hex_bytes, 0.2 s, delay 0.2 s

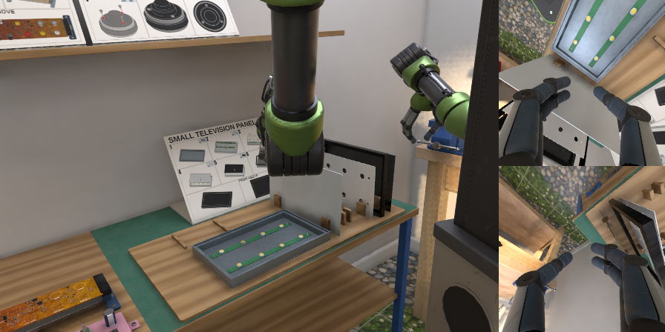R 481 303 1053, -1 97 24, -100 0 -3, 27, tips 0 -23 146, 12 22 147, -12 22 147. L 73 352 992, 22 98 -2, -88 21 42, 34, tips 0 26 145, 12 -25 147, -12 -25 147. Base. Camera 556, -2 33 94, 100 6 0

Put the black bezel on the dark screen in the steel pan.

800800800800800800C7F8008008008008008008008008006B56A17E785C79F638BBA800800800800800800800800800800800800
